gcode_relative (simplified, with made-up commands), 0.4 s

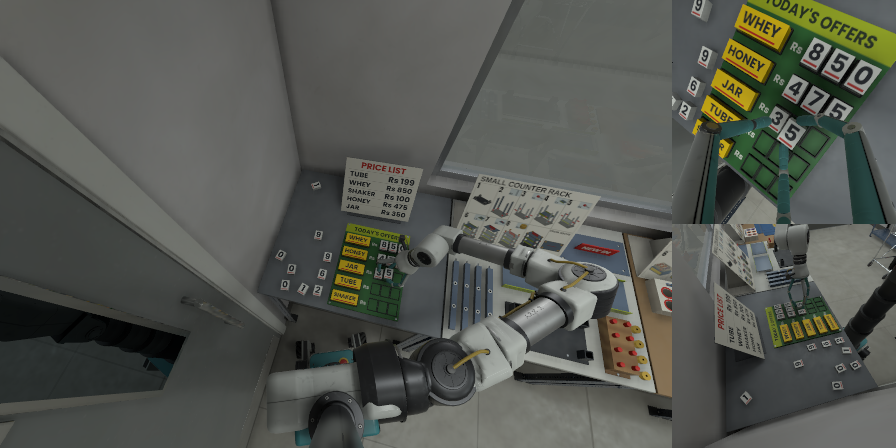R 370 -247 56, 12 30 -95, -34 -88 -32, 44, tips 0 -28 199, 25 14 199, -25 14 200. Base. Camera 41 -19 1155, 45 -5 -89, -12 -99 -1

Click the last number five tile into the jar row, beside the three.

G91 G1 X-0.2 Y0.1 Z-1.3 A0.3 B0.0 C0.2 S29.2
M100 (index) -1.8 -1.1 0.0
M100 (middle) 1.9 -0.4 -0.5
